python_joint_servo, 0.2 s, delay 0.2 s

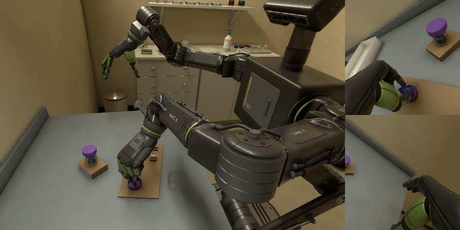R joints 88 40 -52 95 -119 102 -138, 550 -214 998, 0 0 -100, 100 0 0, 96, tips 15 -12 123, 21 106 124, 4 106 125, -13 107 122, -28 104 102. L joints 99 24 -103 101 61 -94 109, 522 104 810, 0 4 -100, -85 -53 -2, 7, tips 16 -32 124, 16 -62 125, 7 -45 63, -10 -43 56, -22 -42 51. Torso joints 257. Base. Camera 500 518 1272, -18 -83 -53, -98 18 5
right.servo_j([1.535, 0.692, -0.904, 1.660, -2.070, 1.779, -2.403])
right.gripper.move(0.096)
right.move_thumb(0.015, -0.012, 0.123)
right.move_index(0.021, 0.106, 0.124)
right.move_middle(0.004, 0.106, 0.125)
right.move_ring(-0.013, 0.107, 0.122)
right.move_little(-0.028, 0.104, 0.102)
left.servo_j([1.722, 0.412, -1.791, 1.763, 1.059, -1.647, 1.911])
left.gripper.move(0.007)
left.move_thumb(0.016, -0.032, 0.124)
left.move_index(0.016, -0.062, 0.125)
left.move_middle(0.007, -0.045, 0.063)
left.move_ring(-0.010, -0.043, 0.056)
left.move_little(-0.022, -0.042, 0.051)
torso.move(0.257)
base.move(0.000, 0.000, 0.000)

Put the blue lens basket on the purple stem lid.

left.gripper.move(0.012)
left.move_thumb(0.016, -0.028, 0.124)
left.move_index(0.016, -0.066, 0.125)
left.move_ring(-0.010, -0.043, 0.055)
left.move_little(-0.021, -0.041, 0.051)
